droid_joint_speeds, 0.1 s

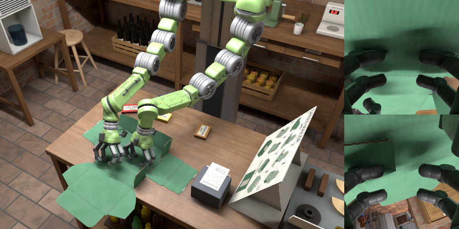R joints -8 43 24 27 30 -69 -59, 801 -49 29, 54 25 -80, 1 95 30, 41, tips 18 -29 131, 18 28 130, -18 28 130, -18 -28 130. L joints -16 35 25 42 26 -100 -45, 711 37 7, 34 -2 -94, 4 100 -1, 39, tips 18 28 130, 18 -27 130, -18 -28 130, -18 28 130. Torso joints 636. Base. Camera 1350 647 1071, -61 -41 -67, -55 83 -1

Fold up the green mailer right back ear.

[0.04, 0.24, -0.06, -0.09, -0.68, -0.17, 0.12, 0.67, 0.000, 0.000, 0.000, 0.000, 0.000, 0.000, 0.000, 0.000, 0.000, 0.000, 0.000, 0.000, 0.00, 0.00, 0.00, 0.00, 0.00, 0.00, 0.00, 0.55, 0.000, 0.000, 0.000, 0.000, 0.000, 0.000, 0.000, 0.000, 0.000, 0.000, 0.000, 0.000, 0.000, 0.000, 0.000, 0.00]
